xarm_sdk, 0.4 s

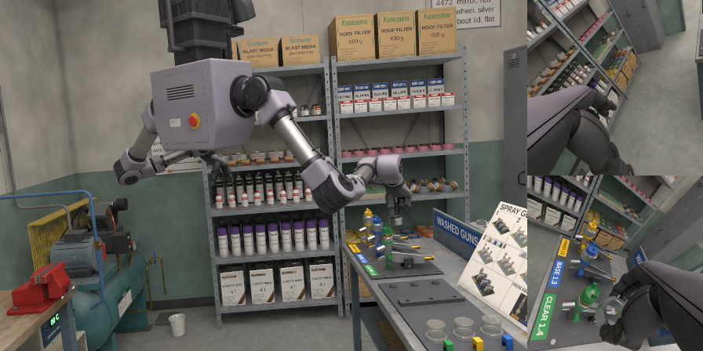R 464 -415 209, 0 0 -100, 98 18 0, 37, tips 15 20 124, 23 72 125, 5 72 125, -12 43 56, -28 40 51. L 401 362 323, 0 0 -100, -100 0 0, 96, tips 15 12 123, 26 -105 124, 5 -106 125, -16 -106 122, -40 -102 103. Base. Camera -932 -1012 583, 76 64 -13, 64 -77 -8
right.set_servo_cartesian([464.1, -415.0, 209.0, 179.9, 0.1, 100.7])
right.set_gripper_position(331)
right.move_thumb(15.0, 20.1, 124.2)
right.move_index(22.8, 72.4, 125.3)
right.move_middle(5.0, 72.5, 125.0)
right.move_ring(-11.8, 43.3, 55.7)
right.move_little(-27.8, 40.2, 50.6)
left.set_servo_cartesian([400.7, 362.0, 322.8, -180.0, 0.1, -90.0])
left.set_gripper_position(850)
left.move_thumb(15.0, 12.0, 123.1)
left.move_index(25.9, -105.4, 124.4)
left.move_middle(5.0, -106.2, 125.3)
left.move_ring(-16.1, -106.3, 121.7)
left.move_little(-39.7, -102.0, 103.2)
base.move(0.0, 0.0, 0.0)

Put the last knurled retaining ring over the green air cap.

right.set_servo_cartesian([493.5, -371.4, 203.6, 179.9, 0.1, 110.5])
right.set_gripper_position(202)
right.move_thumb(18.2, 48.2, 116.1)
right.move_index(21.8, 56.8, 121.4)
right.move_middle(5.0, 58.0, 120.1)
right.move_ring(-11.7, 43.3, 55.7)
right.move_little(-27.6, 40.3, 50.6)
left.set_servo_cartesian([400.7, 361.9, 323.0, -180.0, 0.0, -90.0])
base.move(0.1, 0.1, 0.0)
